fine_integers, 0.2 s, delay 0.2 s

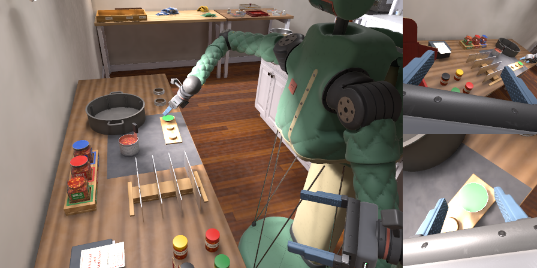R 594 -423 80, 50 -36 -79, -59 -81 0, 76. L 415 546 359, 79 -59 -18, -57 -81 14, 110. Base. Camera 671 856 784, -16 -82 -56, -98 17 2
59369,-42320,8001,26566,-8589,9210,7637,41503,54562,35920,20329,-5183,16109,11000,0,0,0

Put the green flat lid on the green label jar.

60162,-43033,5088,26569,-8588,9210,7637,41496,54546,35926,20319,-5185,16121,11000,3,10,0
